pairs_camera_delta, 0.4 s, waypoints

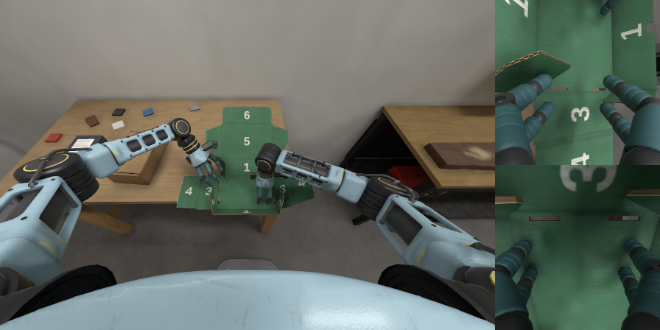R 63 99 691, 0 56 83, 0 83 -56, 100, tips 19 -58 131, 19 58 131, -19 58 131, -19 -58 131. L -129 43 662, 50 74 46, -1 53 -85, 55, tips 18 36 131, 19 -36 131, -19 -36 131, -19 36 131. Base. Head 0 56. Camera 1494, 0 -56 -83

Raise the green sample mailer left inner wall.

R: position x=+2 y=+7 z=+10 rotation rx=+0.0 ry=+0.5 rz=+0.3 grip=-1 thumb thumb_x=+0 thumb_y=+0 thumb_z=+1 index index_x=+0 index_y=-1 index_z=+1 middle middle_x=+0 middle_y=-6 middle_z=+1 ring ring_x=+0 ring_y=-1 ring_z=+0 | L: position x=-84 y=+14 z=-19 rotation rx=+5.9 ry=+1.6 rz=+0.3 grip=+1 index index_x=+0 index_y=+0 index_z=+0 middle middle_x=+0 middle_y=+0 middle_z=+0 ring ring_x=+0 ring_y=+0 ring_z=+0 | head pan=-0.1 tilt=-0.2
